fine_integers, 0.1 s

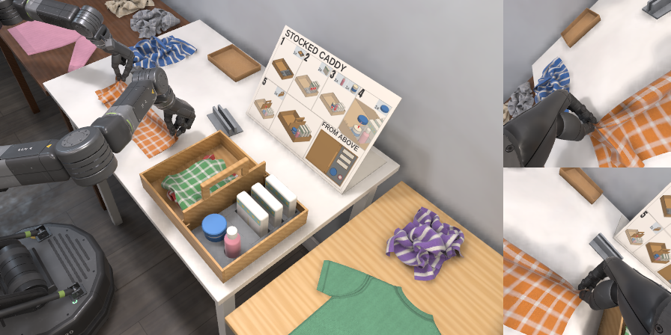R 565 -266 894, -25 0 -97, 97 0 -25, 0, tips 15 38 125, 24 49 125, 6 50 125, -10 43 56, -22 42 51. L 565 62 896, -25 0 -97, -97 0 25, 0, tips 13 -38 125, 25 -47 125, 7 -50 126, -10 -42 56, -22 -41 51. Base. Camera 148 -1125 1805, 42 50 -76, 78 -63 1
56544,-26608,89404,-20931,-20853,2634,0,1532,3808,12452,2413,4866,12520,584,4952,12483,-978,4349,5555,-2198,4189,5061,56545,6223,89570,20815,-20846,-2638,0,1338,-3809,12523,2450,-4672,12456,703,-5046,12617,-965,-4248,5607,-2193,-4145,5105,0,0,0

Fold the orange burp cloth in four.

58057,-26588,88437,-20750,-20691,2891,0,1990,7597,10412,1765,3078,11614,474,3256,11458,-988,4373,5540,-2136,4121,5107,58042,6232,88544,20657,-20700,-2936,20,2006,-7880,10329,1770,-3091,11668,335,-3031,11379,-974,-4269,5598,-2162,-4147,5100,-1,-5,2
